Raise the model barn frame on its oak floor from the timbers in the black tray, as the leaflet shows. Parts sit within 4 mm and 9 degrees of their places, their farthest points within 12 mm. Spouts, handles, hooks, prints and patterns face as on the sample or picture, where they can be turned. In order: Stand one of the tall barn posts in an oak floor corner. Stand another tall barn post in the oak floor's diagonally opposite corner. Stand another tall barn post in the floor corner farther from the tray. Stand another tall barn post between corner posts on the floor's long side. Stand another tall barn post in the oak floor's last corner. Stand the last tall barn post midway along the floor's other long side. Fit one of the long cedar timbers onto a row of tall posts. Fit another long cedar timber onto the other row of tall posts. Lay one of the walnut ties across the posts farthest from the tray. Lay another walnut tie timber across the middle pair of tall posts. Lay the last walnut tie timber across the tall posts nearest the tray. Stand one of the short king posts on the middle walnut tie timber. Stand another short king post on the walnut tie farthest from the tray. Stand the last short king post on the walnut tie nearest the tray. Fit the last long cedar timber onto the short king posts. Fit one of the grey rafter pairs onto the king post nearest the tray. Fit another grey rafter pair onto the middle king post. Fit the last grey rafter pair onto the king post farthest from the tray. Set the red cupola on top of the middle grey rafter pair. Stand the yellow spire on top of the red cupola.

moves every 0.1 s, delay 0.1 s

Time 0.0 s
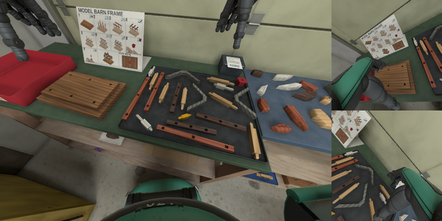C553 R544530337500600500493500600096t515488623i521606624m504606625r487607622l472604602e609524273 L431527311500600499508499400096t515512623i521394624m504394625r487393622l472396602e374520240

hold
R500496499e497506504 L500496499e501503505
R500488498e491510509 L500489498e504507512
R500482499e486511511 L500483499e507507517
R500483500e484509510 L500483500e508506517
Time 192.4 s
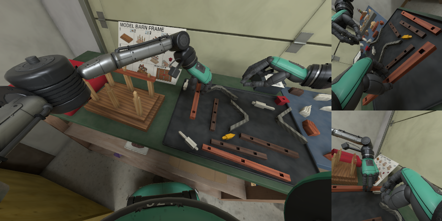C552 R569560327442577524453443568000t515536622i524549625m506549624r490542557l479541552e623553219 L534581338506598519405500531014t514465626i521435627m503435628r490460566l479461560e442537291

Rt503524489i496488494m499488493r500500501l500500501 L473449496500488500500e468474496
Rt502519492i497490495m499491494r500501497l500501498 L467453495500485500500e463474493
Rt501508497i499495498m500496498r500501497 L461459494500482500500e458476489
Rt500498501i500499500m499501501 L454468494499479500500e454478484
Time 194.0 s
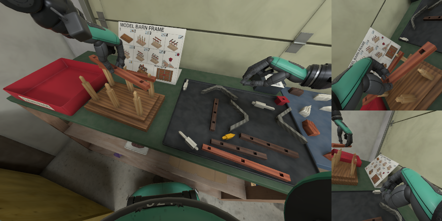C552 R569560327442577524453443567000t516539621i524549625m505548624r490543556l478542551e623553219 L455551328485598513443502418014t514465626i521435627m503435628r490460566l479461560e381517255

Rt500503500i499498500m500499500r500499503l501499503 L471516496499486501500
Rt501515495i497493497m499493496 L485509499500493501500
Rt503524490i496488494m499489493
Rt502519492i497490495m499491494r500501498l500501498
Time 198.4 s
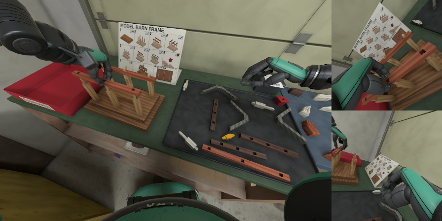C552 R569560327442577524453443568000t516540621i524549625m505547624r490543556l478542551e623553219 L444562327482598512462504407014t514464626i521435628m503435628r490460566l479461560e376523247

Rm500502501r500499502l501499502 L499501500
Rt501505498i499496498m500497498r500498504l501498503 L499501500499500499500
Rt502517493i497491496m499491495r500499502 L499502500499500499500
Rt503524489i496488494m499488493r500500499l500501500
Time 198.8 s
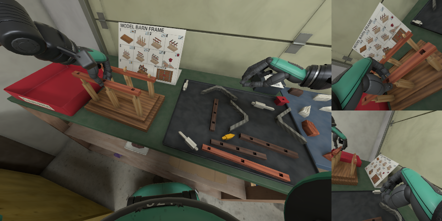C552 R569560327442577524453443568000t515539622i523548624m505548624r490542559l479540553e623553219 L444562327483598511462504407014t514464626i521435628m503435628r490460566l479461560e375523246

Rt502517493i498492496m500492495r500501497l500501498 L499502500500500499500
Rt501506498i500495498m500498499
Rt500497501i501499500m499502501r500501498l500501498 L499502500500500499500
Rt499494502i500502501m499504502
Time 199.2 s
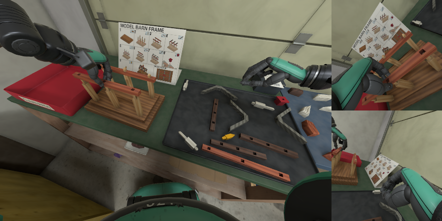C552 R569560327442577524453443568000t516542621i524548624m506546623r490542557l478541552e623553220 L443563327484598511462505407014t514464626i521435627m503435628r490460566l479461560e375523246

Rr500500501l500500501
Rr500499502l501499502
Rt501505498i499497498m500497498r500499503l501499503
Rt502517493i497491496m499492495
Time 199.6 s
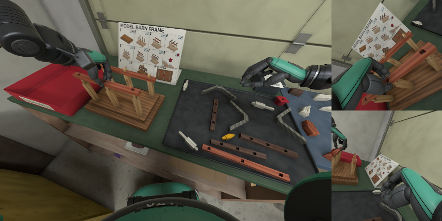C551 R569560327442577524453443568000t515537623i524550625m505549625r490542558l478541552e623553220 L443563327485598511463505407014t514464626i521435627m503435628r490460566l479461560e375524246

Rt503524489i496488494m499488493r499500500l501500500 L500502500
Rt502517493i497491496m500492496r500501497l500501498 L500504500
Rt501506498i499495498m501498499 L501506500
Rt500497501i501499500m500502501l500500498 L501508500499500500500
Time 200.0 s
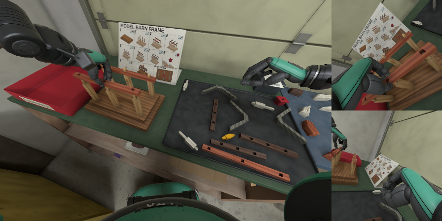C551 R569560327442577524453443567000t515543621i523549624m505545623r490542557l478541552e623553220 L443563328485598512463505407014t514464626i521435627m503435628r490460566l479461560e375524246

Rt500493502i501501501m501504502r499501498l500500499 L501510500
Rr499500501l500500501 L501507501
Rt499496501r500499502l501499502 L501505500
Rt500505498i499497498m500498499r500499504l501499503 L501506499
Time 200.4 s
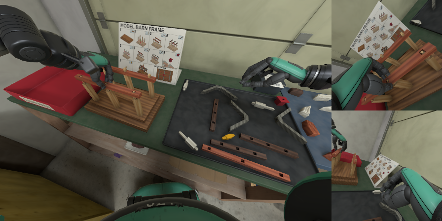C552 R569560327442577524453443568000t515537623i524550626m506549624r490543556l478542551e623553219 L444565327485598511463505407014t513464626i521435628m503435628r490460566l479461560e375524246

Rt502517494i497491496m499492496r500499502 L501508499
Rt503524489i496488494m499489493r500501500l500501500 L500500501
Rm499490494r500501498l500501498
Rt503519491
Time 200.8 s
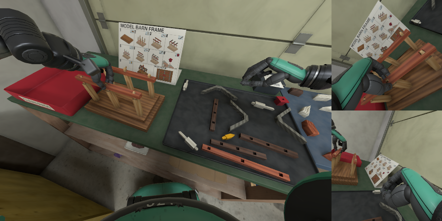C552 R569560327442577524453443568000t515543621i523548624m505546623r490542559l478541553e623553220 L444566327485598511463504407014t513464626i521435628m503435628r490460566l479461560e375525246

Rt502517491i498490495m498492495r500500498l500500498
Rt502517491m497493495
Ri497490495 L500499500
Rt501510495i497495498m497497498r500501498l500501498 L500499499t499497499i500507499m500507498
